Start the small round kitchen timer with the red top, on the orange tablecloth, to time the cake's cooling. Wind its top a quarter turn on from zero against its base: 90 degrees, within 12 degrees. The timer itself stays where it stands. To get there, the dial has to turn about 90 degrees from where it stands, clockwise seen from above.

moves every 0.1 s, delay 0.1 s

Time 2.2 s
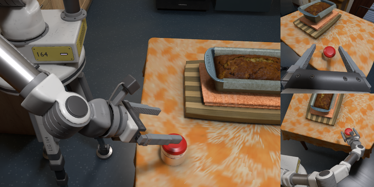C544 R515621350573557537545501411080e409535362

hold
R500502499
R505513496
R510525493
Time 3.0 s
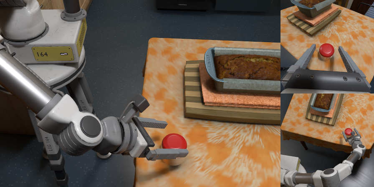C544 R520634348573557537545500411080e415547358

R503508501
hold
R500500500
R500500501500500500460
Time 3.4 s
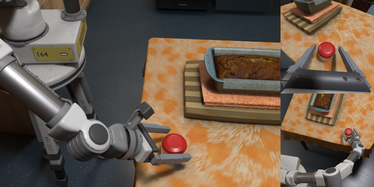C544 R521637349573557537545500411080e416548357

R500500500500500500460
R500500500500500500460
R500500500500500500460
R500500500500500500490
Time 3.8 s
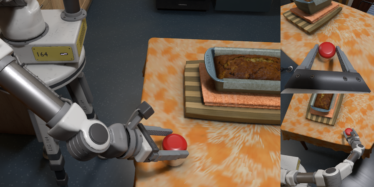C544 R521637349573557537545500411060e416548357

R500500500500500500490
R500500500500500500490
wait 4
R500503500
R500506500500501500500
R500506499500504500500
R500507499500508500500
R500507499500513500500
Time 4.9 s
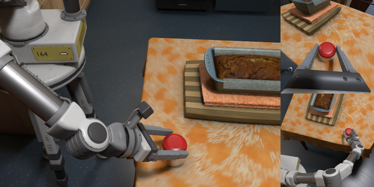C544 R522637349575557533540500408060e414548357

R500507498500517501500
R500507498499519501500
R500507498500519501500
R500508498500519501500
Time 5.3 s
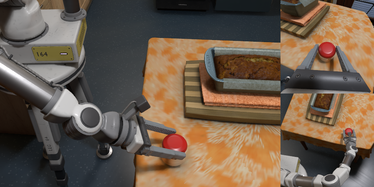C544 R522637348582556512515500401060e404549356

R500508498500519501500
R500508498500519502500
R500508498500519502500e483539494
R499509498500520501500e488542495
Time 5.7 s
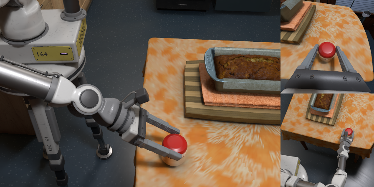C544 R522637347582557492491500400060e396558354

R499509498500519501500e495541496
R499509498500519501500
R499509498501519502500
R499509499501519502500
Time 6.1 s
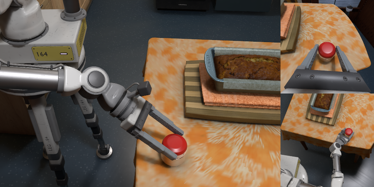C544 R521637347577556469463500407060e392574353

R499509499501520501500
R499510499501520501500
R499510499501519502500
R500510499501519502500
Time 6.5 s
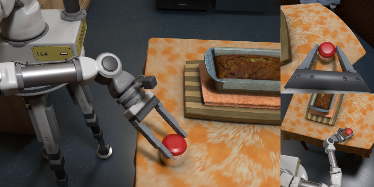C544 R521637346565556449438500421060e399583352

R499510499501520502500
R499510499502520501500
R499511499502518501500
R499511499502516501500
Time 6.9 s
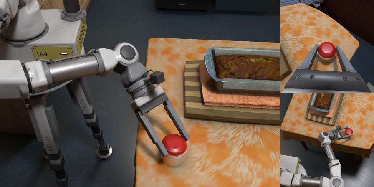C544 R520637346546556431417500444060e415588353

R500511500502514501500
R500511500502511501500
R500511500502507501500
R500511500502503501500
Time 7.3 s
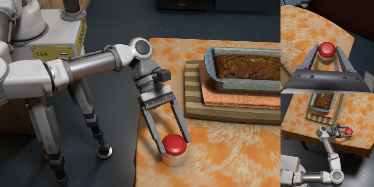C544 R520637345535556425409500458060e423590354

hold
hold
R500506500
R500502500502500501520e498504500
R500501500e499502500
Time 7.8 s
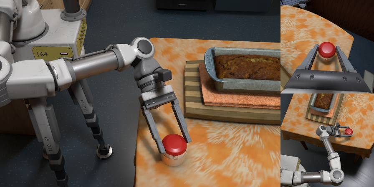C544 R520637346534557425409500459066e423591354

Re499501500
hold
R500499501
R498493504
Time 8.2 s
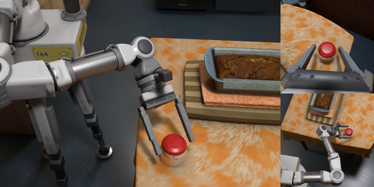C544 R520637345534557425409500459080e423591354

R496485508
R493474515
R490466522
R488465527
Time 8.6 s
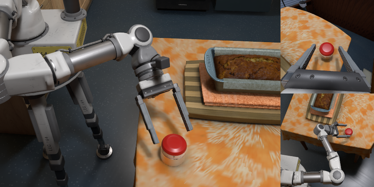C544 R517627352534557425409500459080e424586354

R488470527e508470500
R491478522e508464501
R493485515e506467502
R496493507e502482501
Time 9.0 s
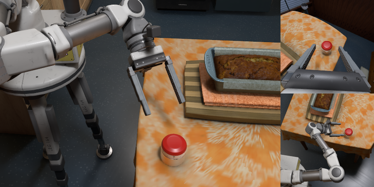C544 R513617360534557425409500459080e426576354

Re501492501
hold
hold
hold
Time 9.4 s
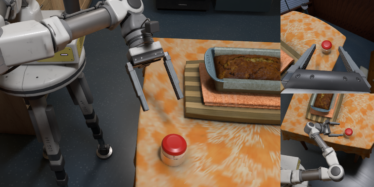C544 R513616362534557425409500459080e427571354

hold
hold
hold
hold
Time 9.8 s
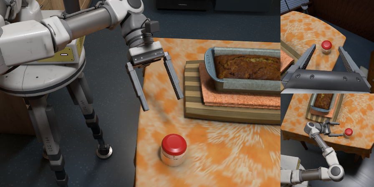C544 R513616361534557425409500459080e427571354

hold
hold
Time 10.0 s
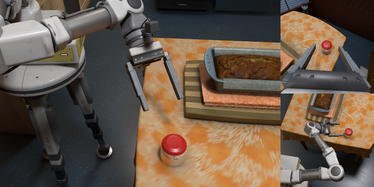C544 R513616361534557425409500459080e427571354

hold
hold
hold
hold
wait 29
done
